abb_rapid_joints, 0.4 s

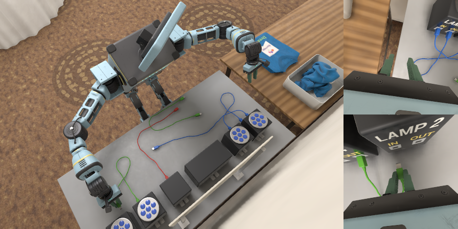R joints 124 64 -92 63 91 -68 -1, 628 -576 55, 34 0 -94, 0 -100 0, 15. L joints 120 75 -69 97 84 -89 21, 548 486 163, 34 0 -94, 0 -100 0, 36. Torso joints 308. Base. Camera 917 -373 1233, -40 26 -88, 61 79 -4
T_ROB_R: MoveAbsJ [123.7,64.5,-92.4,63.4,91.2,-68.3,-0.9], vmax, fine, tool0;
T_ROB_R: g_MoveTo 14.9;
T_ROB_L: MoveAbsJ [119.6,75.1,-68.7,96.8,83.9,-88.8,20.6], vmax, fine, tool0;
T_ROB_L: g_MoveTo 35.8;
Set_torso [307.7];
Set_base [0.0,0.0,0.0];

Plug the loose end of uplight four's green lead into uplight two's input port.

T_ROB_R: MoveAbsJ [123.6,63.8,-92.2,62.4,91.2,-68.3,-1.2], vmax, fine, tool0;
T_ROB_R: g_MoveTo 0.0;
T_ROB_L: MoveAbsJ [119.6,75.1,-68.7,96.7,83.9,-88.8,20.5], vmax, fine, tool0;
